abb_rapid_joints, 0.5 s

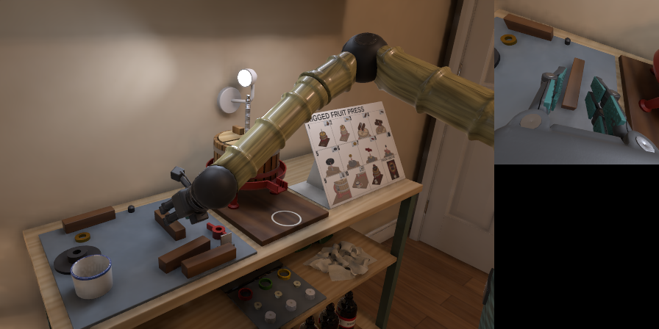R joints 110 16 57 105 49 75 117, 846 20 822, 77 -20 -61, -26 -97 0, 46. Torso joints 498. Camera 227 542 1274, 56 -74 -37, -79 -62 3
MoveAbsJ [109.7,16.2,56.8,104.6,48.6,74.9,116.9], vmax, fine, tool0;
g_MoveTo 46.1;
Set_torso [497.5];

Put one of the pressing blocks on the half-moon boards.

MoveAbsJ [108.1,15.8,56.0,103.4,47.0,74.1,117.6], vmax, fine, tool0;
